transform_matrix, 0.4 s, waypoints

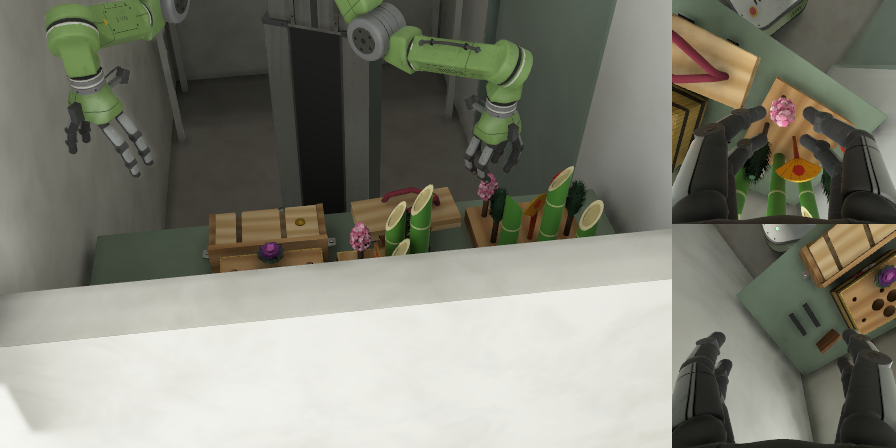R 564 -153 304, 0 0 -100, 14 99 0, 126, tips 18 -74 147, 18 74 147, -18 74 147, -18 -74 147. L 185 493 137, 0 0 -100, -83 56 0, 40, tips 19 28 147, 18 -28 146, -18 -28 146, -18 28 147. Base. Camera 1433 644 1188, -66 -27 -70, -35 94 -3
right matrix: -0.991 0.137 0.000 0.564 0.137 0.991 0.001 -0.153 0.000 0.001 -1.000 0.304; gripper: 0.126; thumb: 0.018 -0.074 0.147; index: 0.018 0.074 0.147; middle: -0.018 0.074 0.147; ring: -0.018 -0.074 0.147
left matrix: -0.565 -0.825 -0.002 0.185 -0.825 0.565 -0.003 0.493 0.004 -0.001 -1.000 0.137; gripper: 0.040; thumb: 0.019 0.028 0.147; index: 0.018 -0.028 0.146; middle: -0.018 -0.028 0.146; ring: -0.018 0.028 0.147
base: 0.000 0.000 0.000

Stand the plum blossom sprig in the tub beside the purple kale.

right matrix: -0.991 0.137 -0.001 0.564 0.137 0.991 0.001 -0.153 0.001 0.001 -1.000 0.304
left matrix: -0.564 -0.826 -0.002 0.185 -0.826 0.564 -0.002 0.493 0.003 0.000 -1.000 0.108; gripper: 0.032; thumb: 0.019 0.023 0.147; index: 0.018 -0.023 0.146; middle: -0.018 -0.023 0.146; ring: -0.018 0.023 0.147
